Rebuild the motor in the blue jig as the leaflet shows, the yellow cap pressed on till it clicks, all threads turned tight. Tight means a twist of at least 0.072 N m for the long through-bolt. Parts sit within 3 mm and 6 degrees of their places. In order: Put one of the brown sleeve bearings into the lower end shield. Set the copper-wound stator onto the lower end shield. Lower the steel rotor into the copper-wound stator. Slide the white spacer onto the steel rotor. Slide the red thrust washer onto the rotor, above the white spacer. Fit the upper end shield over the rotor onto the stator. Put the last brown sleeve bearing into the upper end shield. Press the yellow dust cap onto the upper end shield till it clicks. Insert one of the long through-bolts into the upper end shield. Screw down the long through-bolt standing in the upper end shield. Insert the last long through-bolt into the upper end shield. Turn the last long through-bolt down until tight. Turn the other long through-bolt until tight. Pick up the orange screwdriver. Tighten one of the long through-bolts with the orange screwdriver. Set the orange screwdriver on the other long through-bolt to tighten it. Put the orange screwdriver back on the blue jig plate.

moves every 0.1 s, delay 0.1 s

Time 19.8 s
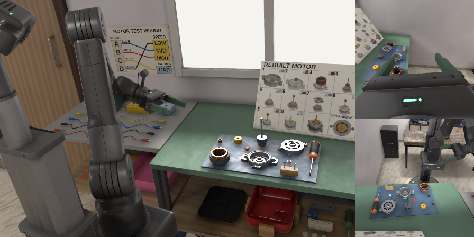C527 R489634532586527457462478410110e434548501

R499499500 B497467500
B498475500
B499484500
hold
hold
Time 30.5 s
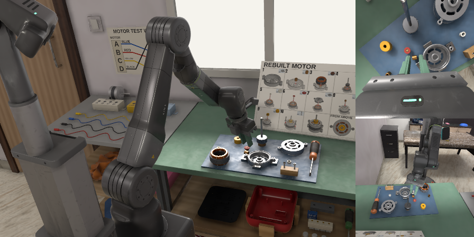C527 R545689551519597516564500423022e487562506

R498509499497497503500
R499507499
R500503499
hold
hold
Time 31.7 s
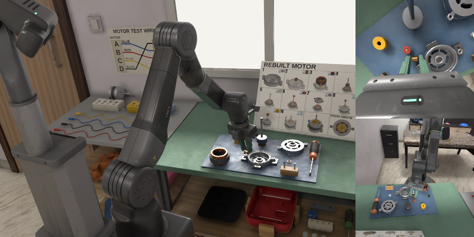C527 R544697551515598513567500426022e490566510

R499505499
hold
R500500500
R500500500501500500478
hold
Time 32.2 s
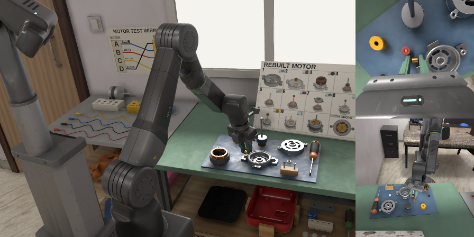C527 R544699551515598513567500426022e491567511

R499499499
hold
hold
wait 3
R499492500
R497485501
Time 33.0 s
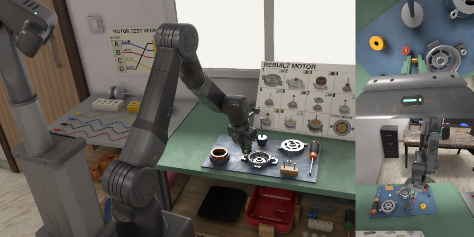C527 R544699551515598514567500426016e490566510

R489483505
R480486509
R475493512
R475500512
R482509509
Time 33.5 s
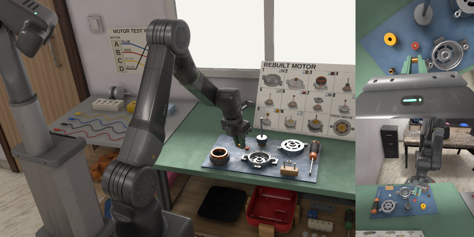C527 R536693555516598514567500426016e483563510

R490515505
R496514501
R498509499
R499503499
hold
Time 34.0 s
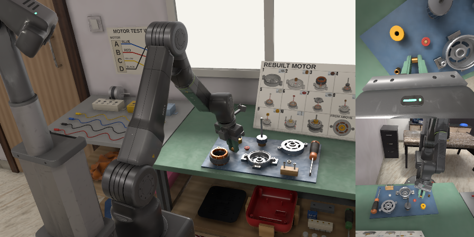C527 R533699558515598514567500426016e484566514

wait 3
R500499499500500500512
hold
R500494500
R499487500
R499482499
R499481499
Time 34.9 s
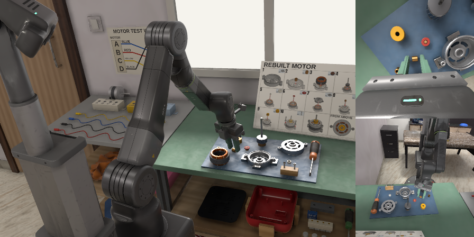C527 R533695558515598514567500426028e482563511

R500487500
hold
hold
hold
hold
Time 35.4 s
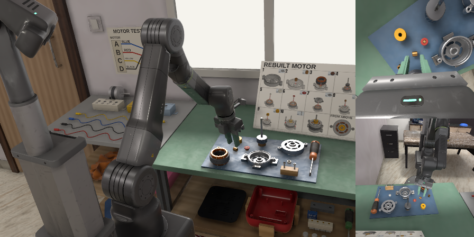C527 R533691558515598514567500426028e481562510

hold
R501494498499501500500
R502489498498504502500
R502490497496513506500
R502495496493523510500
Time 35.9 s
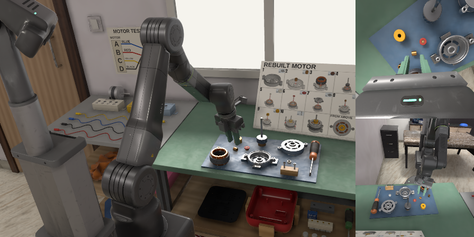C527 R533688557513599510560500420028e481561509

R502499495492533515500
R500501495492539519500
R499501497495542522500
R499501499498543523500
R499501501502543524500
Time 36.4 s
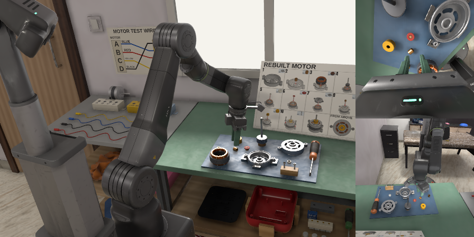C527 R534689556480598502494501400028e492568511

R499501503505543523500
R500502504508540521500
R500502504510537517500
R500503504509529512500
R500503503507520508500
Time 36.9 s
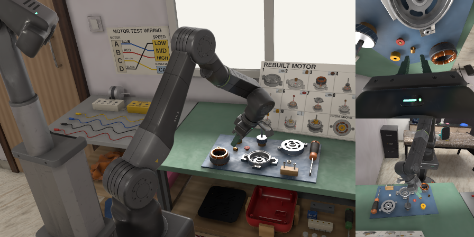C527 R534690558461584538431500428028e503570504

R500505501504510504500
R500505500
R499503500500500500500
R499501499
hold
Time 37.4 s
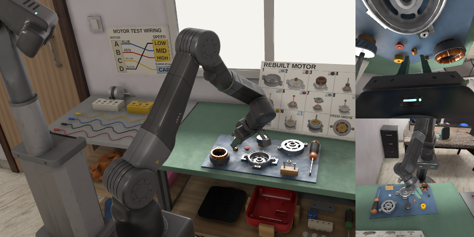C527 R534692558461581544425500434028e505571503

hold
hold
R499507500
R499514500
R499514500
R499509500
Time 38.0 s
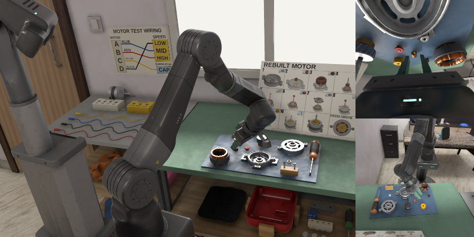C527 R534696558461581544425500434028e507574505

R499504499
hold
hold
R499499500500500500472
hold
hold
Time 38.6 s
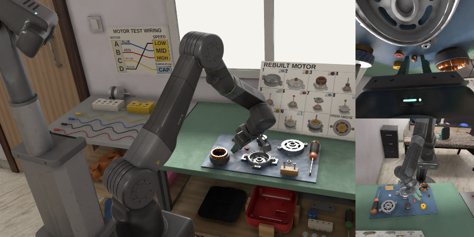C527 R534698558461581544425500434028e508575505

hold
hold
hold
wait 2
R499490500
R499482500
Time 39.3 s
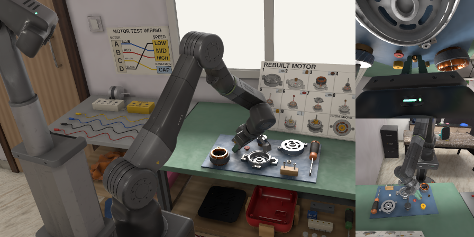C527 R534697558461581544425500434015e507574505

R495483500499499498500
R492491501496497496500
R492497502492495492500
R493501500488493488500
R495502498485491484500
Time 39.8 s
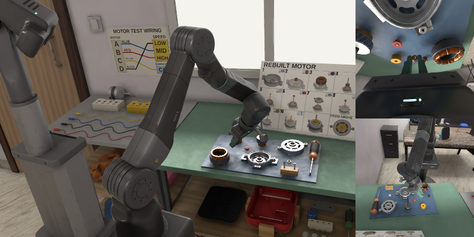C527 R531693559467589532429500429015e499569507

R496502498483490481500
R497502498483489479500
R498501498484489478500
R499500498485489478500
R499500498486489477500
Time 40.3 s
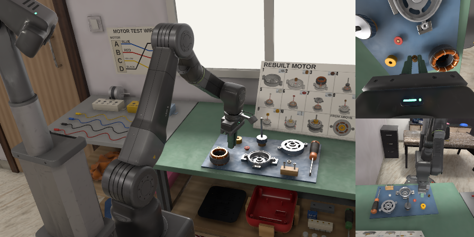C527 R531694558500600500444499417015e485567515

R499500499487490476500
R499499500488490476500
R499498500489489476500
R500498500490489476500
R500498501491489475500
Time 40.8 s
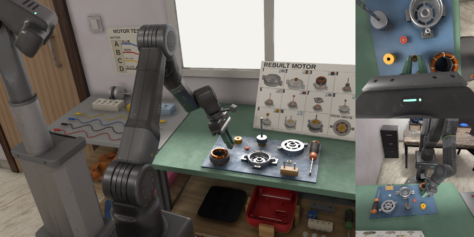C527 R530693558543588482461500408015e474569523

R500498502492489475500
R499498503493490476500
R498499503495491479500
R497501503497493484500
R496504503498495490500
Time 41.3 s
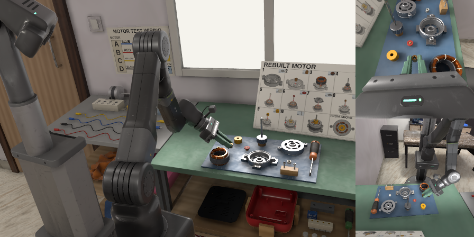C527 R529693560576562482477500403015e469576531

R497506501499498495500
R499506500
R500504499
hold
hold
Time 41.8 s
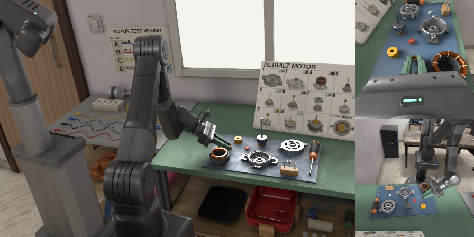C527 R529696560579559483479500402015e469579534

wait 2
R500500499
R500502499
R500504499
R500504499
R500503499
R500503499
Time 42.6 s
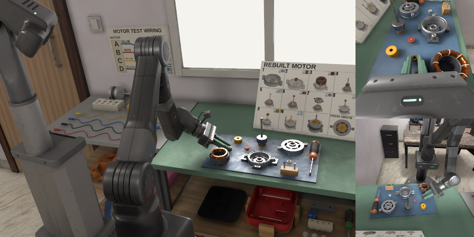C527 R529697560579559483479500402015e469581535

R500503499
R500500499500500500500
hold
hold
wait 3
R500499499500500501513
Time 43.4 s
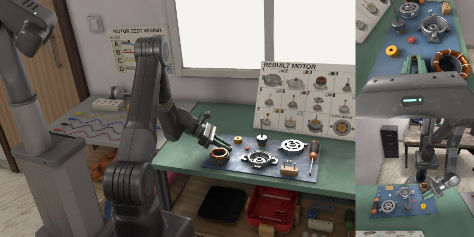C527 R529697560580558483479500402015e469581535

hold
hold
hold
hold
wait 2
R500489499500500502500
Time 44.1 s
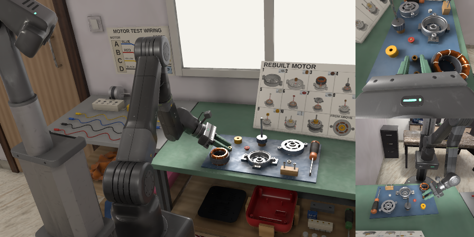C527 R529697560579559483479500402028e469580535

R501480499501500504500
R503479499502500506500
R504485499501500507500
R503495499501500505500
R501503499
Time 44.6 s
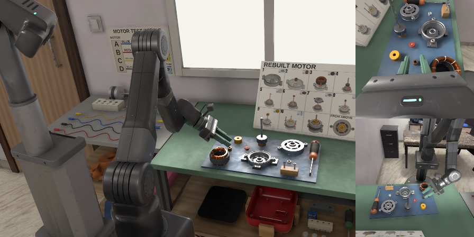C527 R530690560573566484479500402028e469573528

R500505499
hold
hold
hold
hold
R500505499
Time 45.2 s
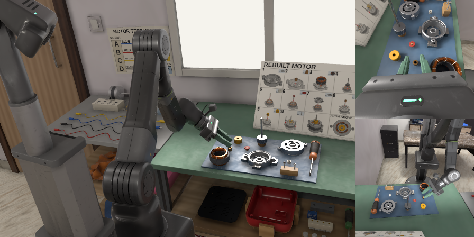C527 R530691560573567485479500402028e470573528

R499511499
R499511499
R500506499
R500502499
hold
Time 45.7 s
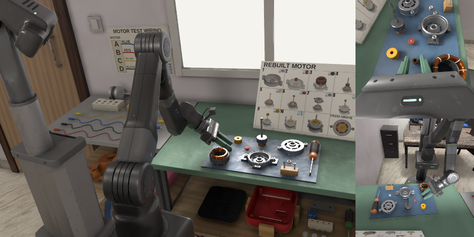C527 R530695560573566484479500402028e471576531

R500500500500500500472
hold
hold
hold
hold
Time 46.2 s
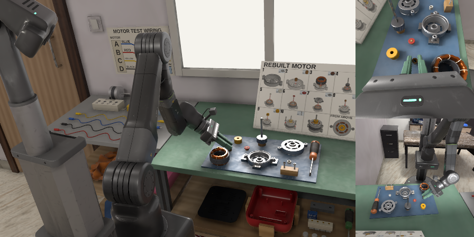C527 R530696560573566484479500402015e471576531

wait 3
R501490497
R505481494500499500500
R513478487500496500500
R521480481500492500500
R526484477500488500500
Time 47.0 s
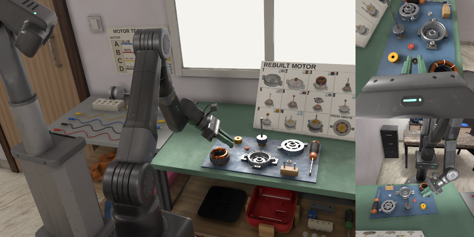C527 R534689557574566487483500401015e473569523

R528489476500485500500
R529494475500483500500
R529497474500482500500
R527501475501484500500
R523505477501486500500
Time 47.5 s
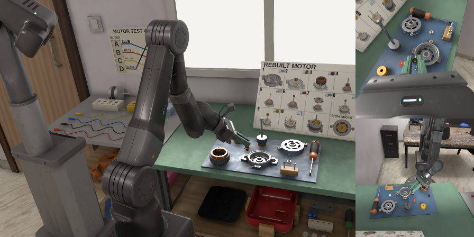C527 R549685543574566508512499401015e490563505

R517510483500491500500
R510514489500495500500
R505512496
R502508498
hold
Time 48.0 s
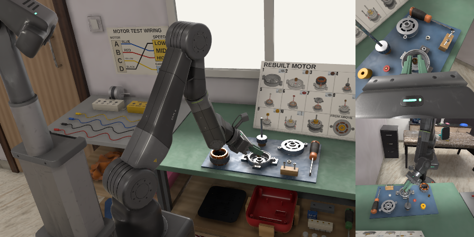C527 R555691537573567517523500403015e501566500

hold
hold
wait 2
R499500500
R498502499
R498504499
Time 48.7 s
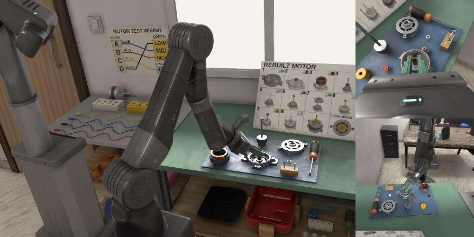C527 R555692537573566517523500403015e501566500

R499504499
R500504500
R499503500
R499503499
R499503499
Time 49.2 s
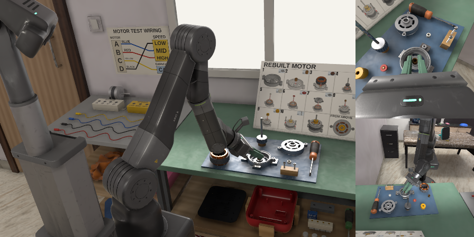C527 R555694537573566517523500403015e503568501

R499503499
hold
hold
R499500500500500500510
R499499500500500500509
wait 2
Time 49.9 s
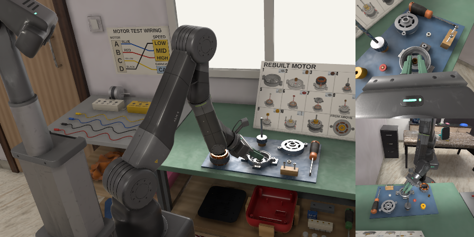C527 R555695537573566517523500403022e503569502

hold
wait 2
R495491498
R488484498500500500540
R476482501500498500540
R464484505499495501540
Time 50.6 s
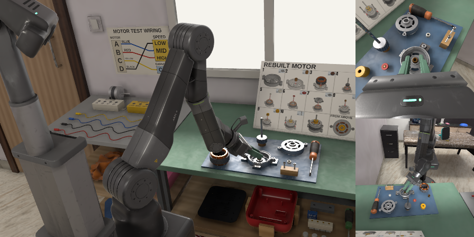C527 R552690537573566517523500403024e498564500

R455486509499491501540
R451488511500488501540
R450490511500487502540
R452492510499487502534
R462497508499491501500
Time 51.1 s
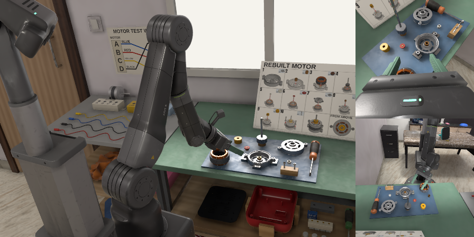C527 R528684542567568530541500409101e483556499

R474503505500496501500
R487507503
R495506501
R499503500
hold
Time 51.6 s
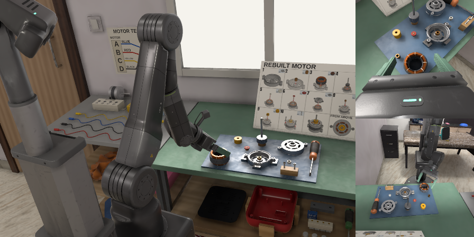C527 R518686545564569533546500411104e481557502

R500500499
hold
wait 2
R499506500
R499512499
R499515499500499500500
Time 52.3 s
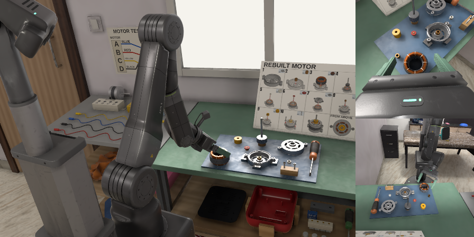C527 R518688545564569533546500411104e483559505

R499513499
R499510499
R499506499
R500503499
hold
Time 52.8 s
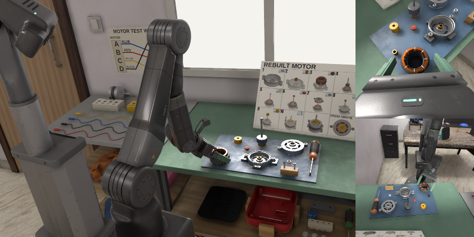C527 R518694545564569534547500412104e486563509

hold
R499499500500500500460
R499499500500500500460
R500499499500500500460
R500499499
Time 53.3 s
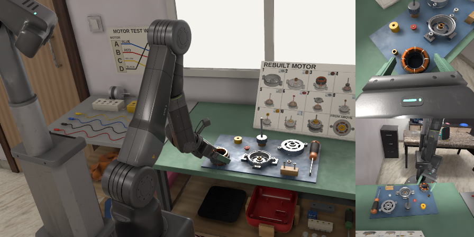C527 R518694545564569534547500412094e486563509

R499500499500500500460
R499500500500500500460
R499500500500500500490
R499500500500500500490
R499500500500500500490
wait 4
R503490499
R509480498500501500500
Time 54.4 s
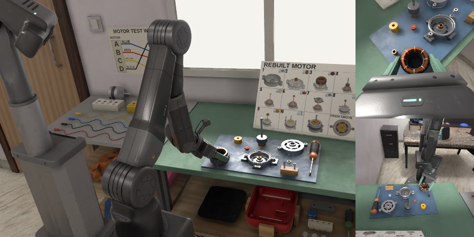C527 R518694545564569534547500412077e486563508

R524473495501504499500
R537473492501507499500
R547478491500510499500
R551485490500512499500
R552492490500512499500
